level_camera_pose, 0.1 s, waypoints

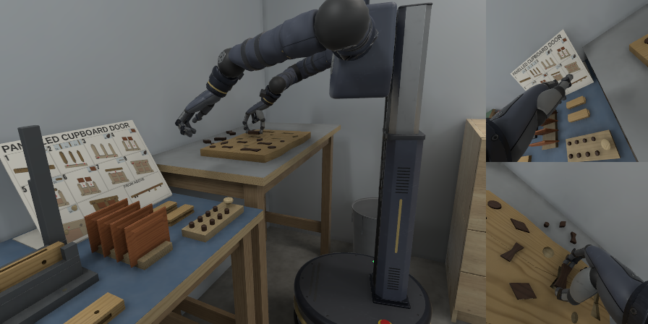R 39 235 1350, -2 100 1, -87 -2 50, 50, tips 15 15 124, 24 80 126, 7 79 125, -10 43 56, -22 42 51. L -122 160 864, 0 100 0, 95 0 -30, 0, tips 64 -96 80, 23 -81 105, 5 -84 111, -13 -78 106, -32 -69 91. Base. Camera 1133, -1 27 96, 100 5 0
R510559587498600501413498550050t500500500i500500500m500500500r500500500l500500500 L470540466500600500595500470000t500500500i500500500m500500500r500500500l500500500 B500500500

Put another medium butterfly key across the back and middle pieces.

R510562588498600501413498550035t501513499i500495500m499493499 Lt499500500l500499501
